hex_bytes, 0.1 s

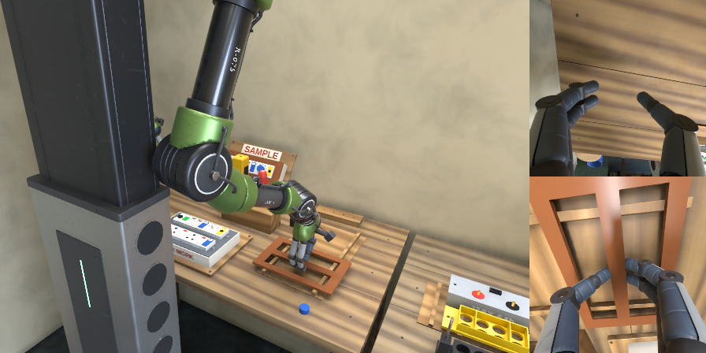R 128 649 870, 0 100 0, -54 0 -84, 17, tips 0 -17 144, 12 17 146, -12 17 146. L -415 552 1383, 0 100 0, 91 0 -41, 54, tips 0 36 146, 12 -34 147, -12 -35 147. Base. Camera 676, 1 41 91, 100 -3 0

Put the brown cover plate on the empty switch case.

8007FF7D9800800800FA1800800800800800800800800800800800800800800800935800800800800800800800800800800800800
